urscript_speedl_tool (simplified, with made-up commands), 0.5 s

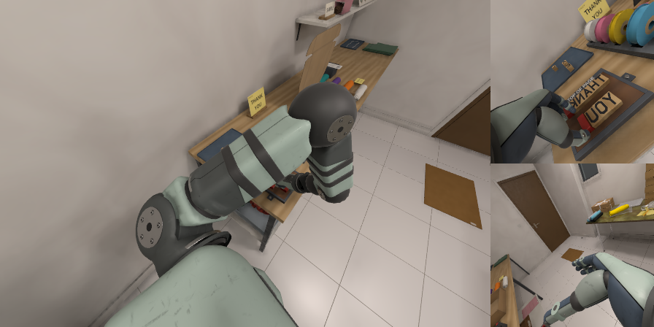R 455 236 16, 9 33 94, 95 25 -18, 81, tips 13 -10 103, 18 89 104, 3 90 105, -11 90 102. L 158 570 339, 10 99 13, 78 0 -63, 23, tips 12 -14 105, 12 -64 105, 5 -36 62, -8 -34 55. Base. Head 49 51. Camera 621, 0 78 62, 100 0 0

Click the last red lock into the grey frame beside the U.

right: speedl(in_tool([0.000, 0.000, 0.000, 0.00, 0.00, 0.00]), a=5)
right: rq_move(0)
right: set_thumb([0.000, 0.000, 0.000])
right: set_index([0.000, 0.000, 0.000])
right: set_middle([0.000, 0.000, 0.000])
right: set_ring([0.000, 0.000, 0.000])
left: speedl(in_tool([-0.013, -0.027, -0.138, 0.00, 0.00, 0.00]), a=5)
left: rq_move(164)
left: set_thumb([0.000, 0.008, 0.000])
left: set_index([0.000, -0.006, 0.000])
left: set_middle([0.000, 0.000, 0.000])
left: set_ring([0.000, 0.000, 0.000])
set_base([0.000, 0.000, 0.000])
set_head([0.00, 0.00])
